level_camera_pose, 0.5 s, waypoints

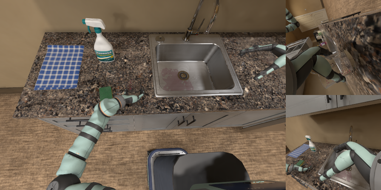R 343 309 258, -78 62 -8, -8 2 100, 81, tips 13 -10 103, 18 89 104, 3 90 105. L -23 625 316, 8 50 86, -100 1 9, 69, tips 12 1 105, 18 -79 106, 3 -81 106. Camera 673, 4 90 43, 100 -4 0
R586577314422562492492502600081t500500500i500500500m500500500 L494656329508550586400501509069t500500500i500500500m500500500

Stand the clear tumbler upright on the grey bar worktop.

R586577314422562493492502600081 L494654326508550586400501509075t500503500i500497500m500496500
